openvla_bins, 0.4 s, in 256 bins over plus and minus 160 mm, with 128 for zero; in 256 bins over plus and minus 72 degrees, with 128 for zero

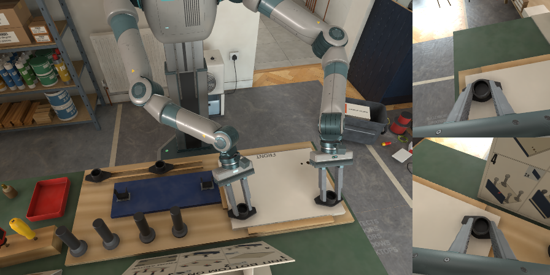R 123 245 912, 24 93 26, -92 31 -25, 40. L 437 207 935, 8 97 21, -99 9 -4, 41. Base. Camera 1749, -3 -69 -73

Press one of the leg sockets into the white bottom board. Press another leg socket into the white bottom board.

127 135 136 128 128 128 2 128 136 136 128 128 128 62 128 128 128
